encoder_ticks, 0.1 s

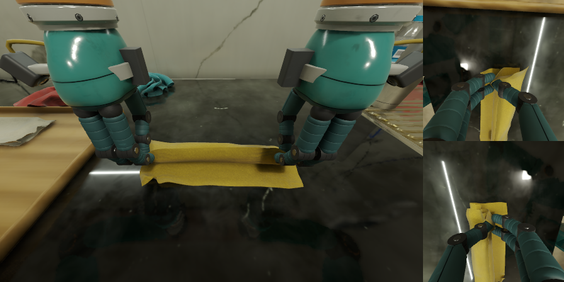R joints 85 54 -83 124 83 -79 -92, 337 -115 897, -1 0 -100, -100 -1 1, 0, tips 0 -8 146, 12 5 147, -12 3 147. L joints 80 52 -77 122 -98 83 87, 340 107 897, -2 -1 -100, 100 0 -2, 0, tips 0 6 146, 12 -5 147, -12 -6 148. Torso joints 488. Base. Head 0 42. Camera 192 0 1052, 74 0 -67, 0 -100 0
3010,2657,1109,3455,2996,1152,999,0,0,-8,146,12,5,147,-12,3,147,2959,2634,1173,3436,939,2990,3039,0,0,6,146,12,-5,147,-12,-6,148,488,0,0,2048,2048,2527

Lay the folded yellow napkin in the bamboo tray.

3026,2660,1120,3449,3016,1137,987,1,0,13,134,12,-13,138,-12,-13,138,2973,2643,1185,3440,948,2999,3038,0,0,-17,133,12,14,137,-12,14,138,488,0,0,2048,2048,2526
